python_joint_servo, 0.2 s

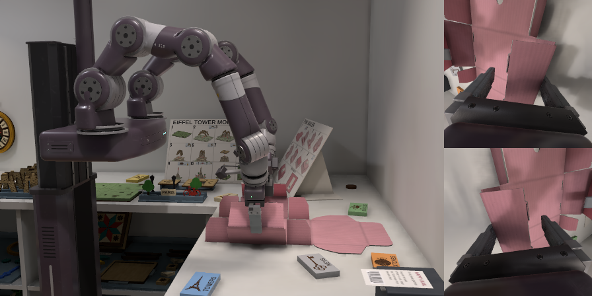R joints 4 38 51 70 53 36 -52, 452 -114 844, 1 46 -89, -1 89 46, 94. L joints 7 40 47 72 50 36 -53, 453 134 844, 0 -46 -89, 1 89 -46, 94. Torso joints 764. Base. Camera 551 -1348 1208, -15 98 -15, 99 15 -2
right.servo_j([0.073, 0.659, 0.887, 1.216, 0.920, 0.620, -0.903])
right.gripper.move(0.094)
left.servo_j([0.120, 0.697, 0.814, 1.256, 0.879, 0.628, -0.918])
left.gripper.move(0.094)
torso.move(0.764)
base.move(0.000, 0.000, 0.000)

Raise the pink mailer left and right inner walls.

right.servo_j([0.032, 0.630, 0.886, 1.236, 0.940, 0.626, -0.874])
left.servo_j([0.080, 0.665, 0.817, 1.277, 0.901, 0.631, -0.898])
